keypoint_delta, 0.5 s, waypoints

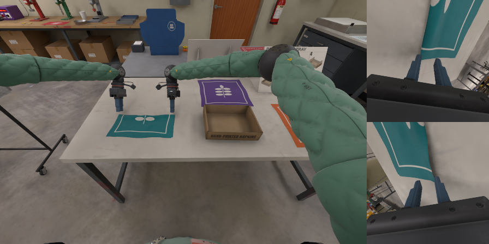R -63 544 630, -1 82 -58, 2 58 82, 28. L -373 545 636, -1 82 -57, -2 -57 -82, 28. Base. Head 0 45. Camera 586, 0 71 70, 100 0 0

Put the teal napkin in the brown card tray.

R484469461518519520494512532 L515471498518513513494510523 B500501500 E500499
